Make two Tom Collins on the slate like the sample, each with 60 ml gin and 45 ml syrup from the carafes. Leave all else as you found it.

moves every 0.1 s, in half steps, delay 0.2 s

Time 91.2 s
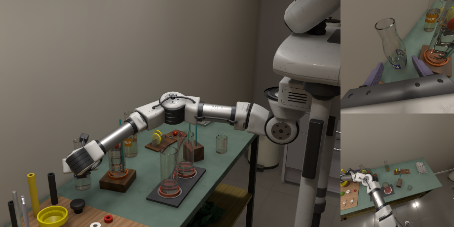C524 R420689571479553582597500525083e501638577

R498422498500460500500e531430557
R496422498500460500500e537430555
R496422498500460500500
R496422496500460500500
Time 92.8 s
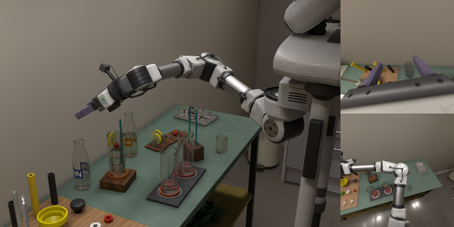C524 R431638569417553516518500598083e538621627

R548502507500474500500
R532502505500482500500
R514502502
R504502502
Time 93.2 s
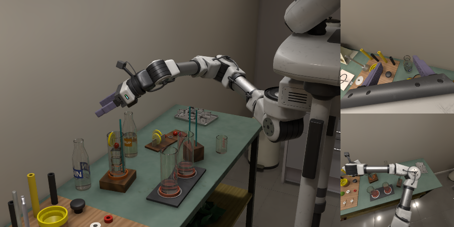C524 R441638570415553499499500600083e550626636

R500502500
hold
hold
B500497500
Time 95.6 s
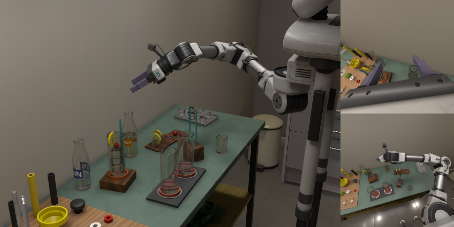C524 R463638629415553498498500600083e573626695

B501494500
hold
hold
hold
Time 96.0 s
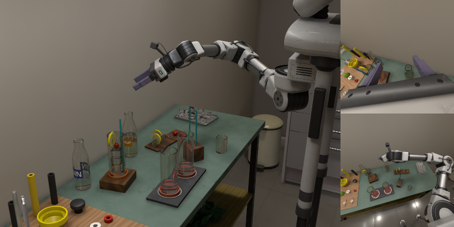C524 R465638632415553498498500600083e574626698

hold
hold
hold
R500508504500494500500
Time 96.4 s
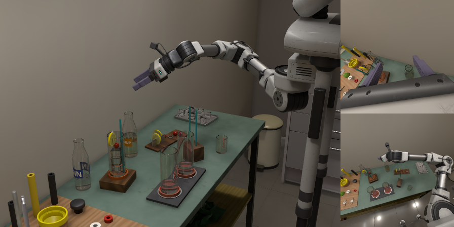C524 R464638632415553498498500600083e574626698

R498518508500488500500
R496536516500480500500
R496552522500472500500
R495562526500464502500
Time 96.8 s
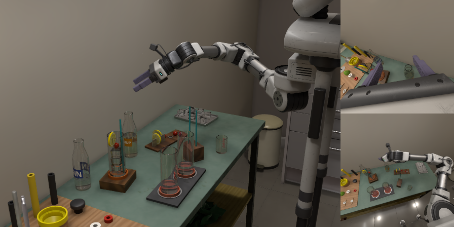C524 R464642634416553492490499600083e576630700

R495566528500460502500
R497566528498460500500
R497566528498460500500
R497566528500460502500
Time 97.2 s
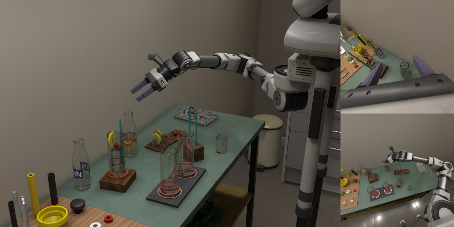C524 R463656639421553470464500593083e583644704

R497568530502460502500
R497570530502460500500
R497568528500460500500
R499568528500460502500
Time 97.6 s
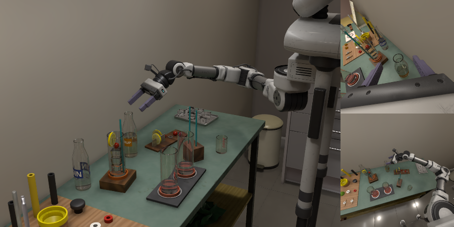C524 R463670645433553449440500580083e585660704

R501568528500460502500
R501564528502460502500
R501558526502464500500
R500544520502474500500
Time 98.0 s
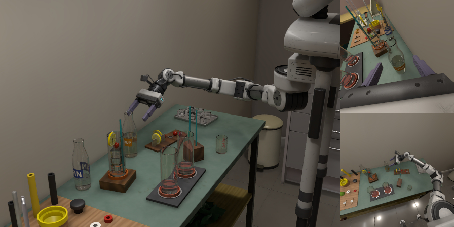C524 R463683651450553432420500560083e580673700

R500530512500484500500
R500514506500492500500
hold
hold
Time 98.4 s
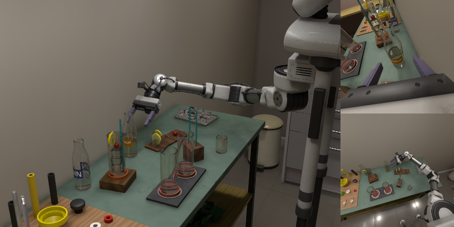C524 R463690653460553425412500548083e575675697

hold
R496506490
R492514478
R487526462
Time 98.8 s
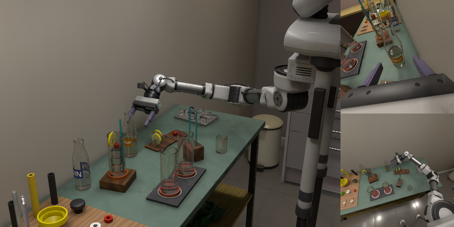C524 R463691653460553425412500548083e575675697

R483532452
R479536448
R477532452
R479528460
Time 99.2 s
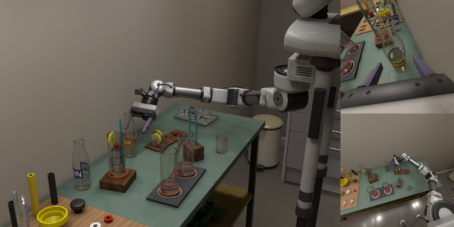C524 R460697644460553425412500548083e572678694

R483524468
R484520476
R488514480
hold
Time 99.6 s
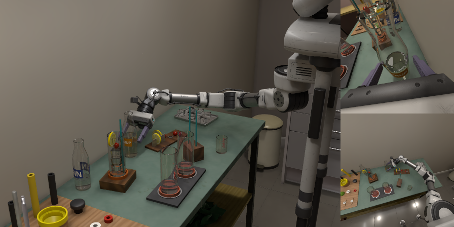C524 R456702637460553425412500548083e568680691

R498502496
hold
R500500500500500500466
hold
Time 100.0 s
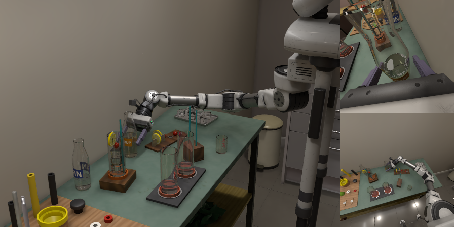C524 R455703636460553425412500548083e567681691

hold
hold
hold
hold
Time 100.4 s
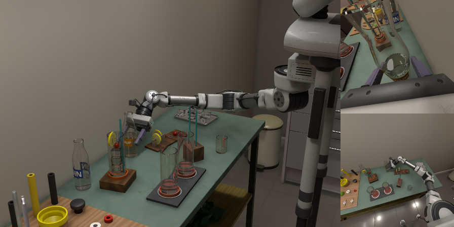C524 R455703636460553425412500548057e568681691

hold
hold
R500500500500500500490
hold
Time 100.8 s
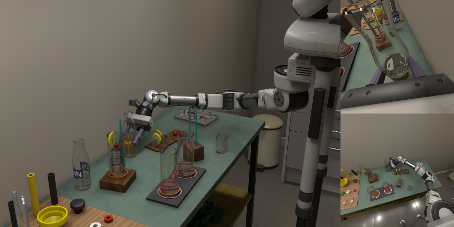C524 R455703636460553425412500548057e567681691

hold
hold
hold
hold
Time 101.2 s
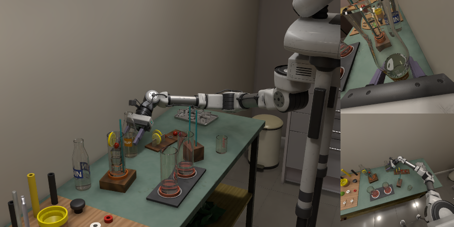C524 R455703636460553425412500548057e567681691

R500486500
R502472498502500500500
R510456494506496504500
R520452490514490506500
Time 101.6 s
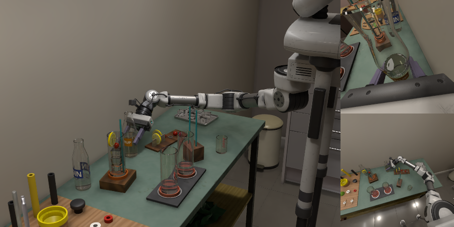C524 R455701635460553426412500548057e567679691

R532462485522486508500
R540476481528482511500
R544486479530480513500
R544486479530478513500
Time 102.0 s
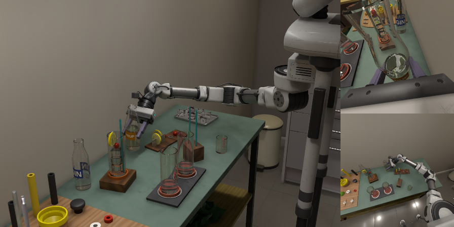C524 R461694632463561430409489539057e569672694

R544486477530478513500
R544484479530480513500
R544486479532480513500
R544486479532480511500
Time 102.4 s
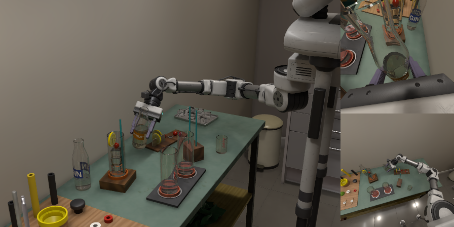C524 R470691628467572440406474521057e571665698

R544484477530478511500
R542482479530478513500
R542484481532480513500
R542484481532480513500
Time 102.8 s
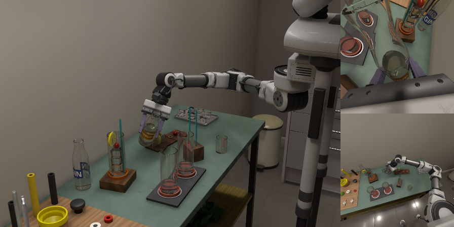C524 R478688624468582452407464500057e572656699

R544484479530480511500
R542484479530480511500
R540484481530480511500
R536484483526482511500
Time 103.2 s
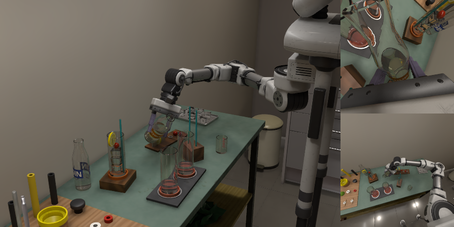C524 R487686620467588466412459478057e572646700

R526488487520486508500
R516492492512492504500
R508494496506496502500
hold
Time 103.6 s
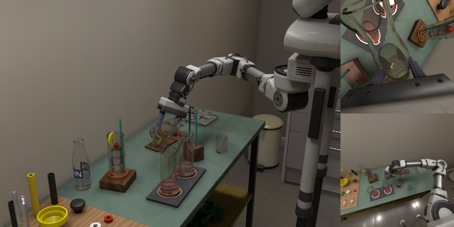C524 R493684617465591476417458463057e571639699

hold
hold
R498496502504500504500
R496492504510500510500
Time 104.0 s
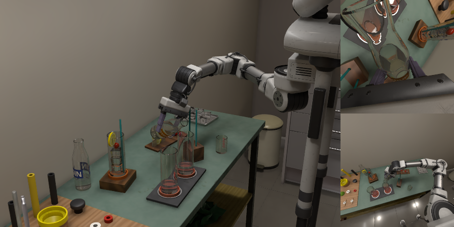C524 R493683617465591477417458462057e571639699

R496488506516500514500
R494488508520500516500
R494486510520500516500
R494484508520500518500
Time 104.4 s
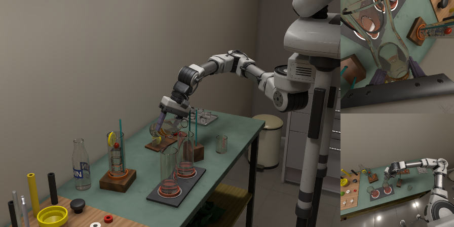C524 R492682618457589486421455458057e571634698

R496480508520500518500
R496480506522500518500
R498478504520500516500
R498478502520500516500
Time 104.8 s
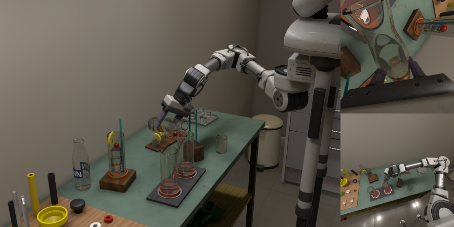C524 R491679620446584498427452451057e570628697

R500480502516500514500
R500486502512500510500
R500492500
R500494500502500502500
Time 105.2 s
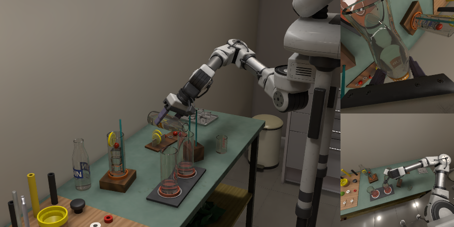C524 R490675620438578507432451446057e569623695

R500494500502500502500
hold
R502496500502500502500
hold
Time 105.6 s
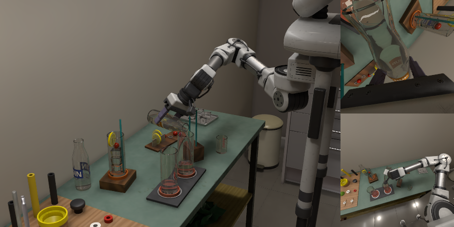C524 R490675620437577508433451445057e569622694

R500496500502500502500
R500498500500500500500
R502504498494500496500
R502510498488500490500
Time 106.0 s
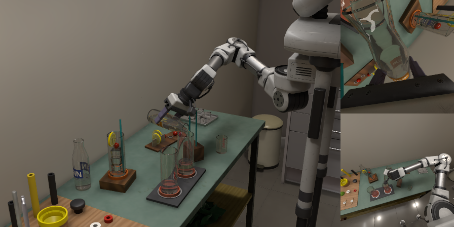C524 R490674620436576509433451445057e569622694

R502512500486500488500
R502510498486500488500
R502506498
hold
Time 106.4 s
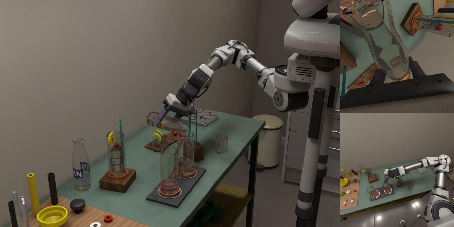C524 R490677620442581503430451448057e570624695

hold
hold
hold
hold
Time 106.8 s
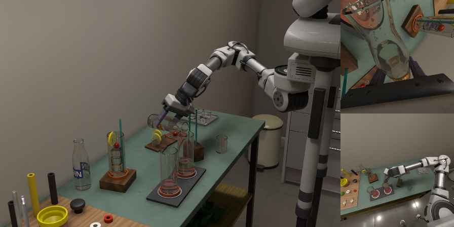C524 R490678619443582501429451450057e570626696

hold
hold
hold
hold
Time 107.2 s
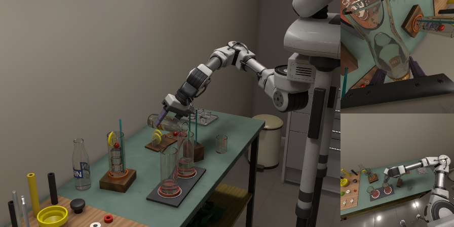C524 R490678619443582501429451450056e570626696

hold
hold
hold
hold
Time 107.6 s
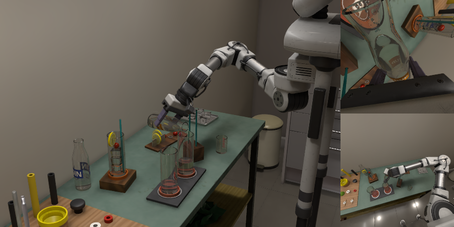C524 R490678619443582501429451450056e570626696

hold
hold
hold
hold
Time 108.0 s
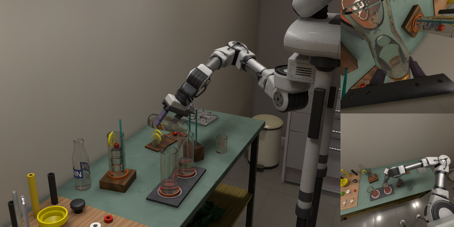C524 R490678620443582501429451450056e570626696

R500494500502500502500
R500492502504500504500
R500490502506500506500
R502492502508500506500
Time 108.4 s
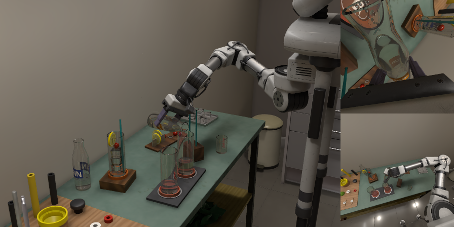C524 R490677620442582502429451449056e570625696

R500490500508500506500
R500490500508500508500
R500490500506500506500
hold
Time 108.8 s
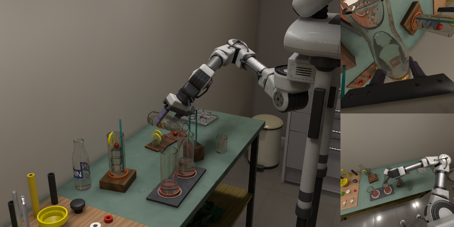C524 R490675620438579506432451446056e569623695

R500496500502500502500
R502498500500500500500
R502504498494500496500
R502510498488500490500
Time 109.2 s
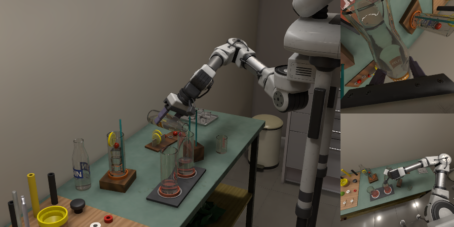C524 R490675620437577508432451446056e569622694

R502516498484500486500
R504516498482500484500
R504514496480500484500
R506514494480500484500
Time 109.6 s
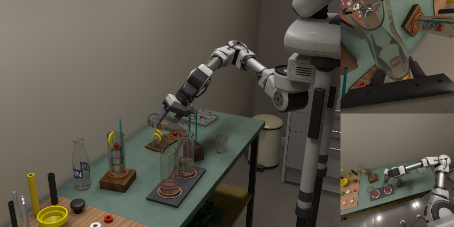C524 R491678619445583500428452451056e570627696

R506512494480500484500
R506510494482500484500
R506508492482500486500
R508508492482500486500
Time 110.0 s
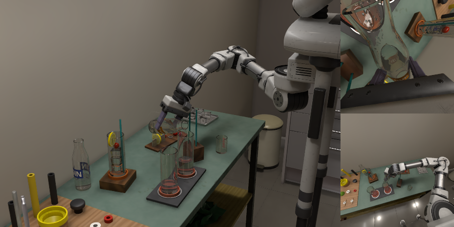C524 R491681618454588489423454456056e571631698

R508506492484500488500
R506502494488500490500
R504500496494500494500
hold
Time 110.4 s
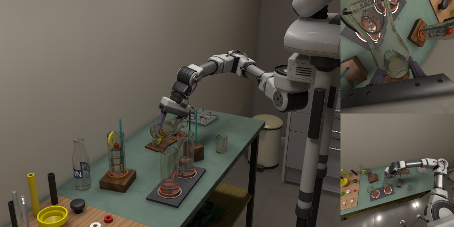C524 R493683617463590478418457462056e571637699

hold
hold
hold
hold
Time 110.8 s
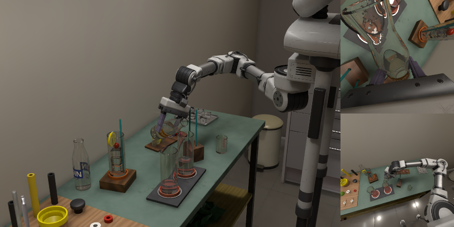C524 R493683616465591477417458462056e571638699

hold
hold
R494492490
R486486476
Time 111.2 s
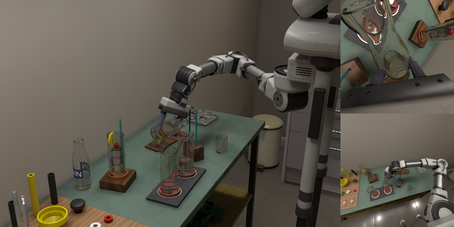C524 R493683616465591477417458462056e571638699

R477476452
R467472433
R460478415
R454492409
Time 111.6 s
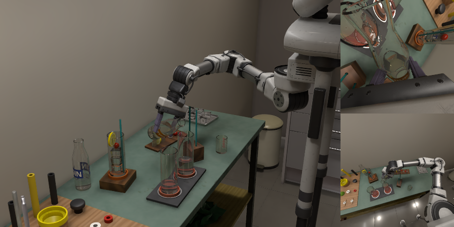C524 R490681610465591477417458462056e566636696

R456510411
R462522423
R473522443
R483516464
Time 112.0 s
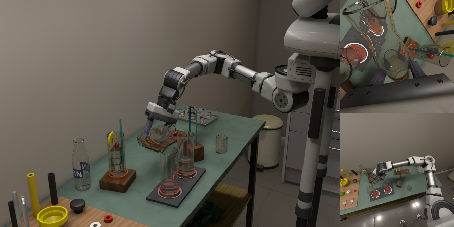C524 R480681590465591477417458462056e547632680

R492506484
hold
hold
hold
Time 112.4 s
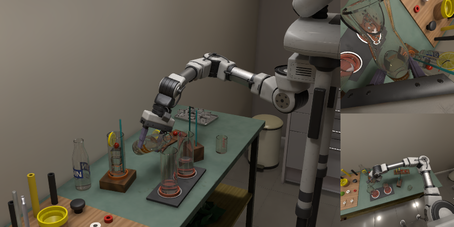C524 R477684585464591477417458462056e543633676

hold
R498496502504500504500
R496492506510500510500
R494488508518500514500
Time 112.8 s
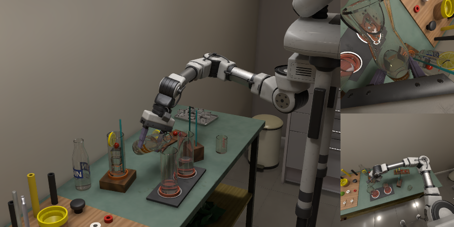C524 R477684586464590478418458462056e543633676

R492484510522500518500e494472484
R492482510522500520500e496470484
R494482508522500520500
R496480506522500518500
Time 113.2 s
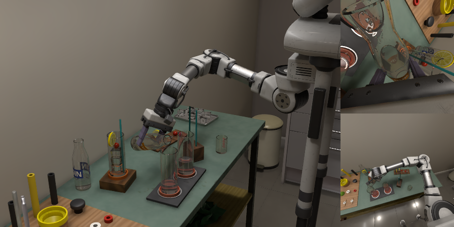C524 R475681587453588490423453456056e543627674

R496476504524500518500
R498476504524500518500
R500476504522500518500e492484482
R500480504516500514500e490504490
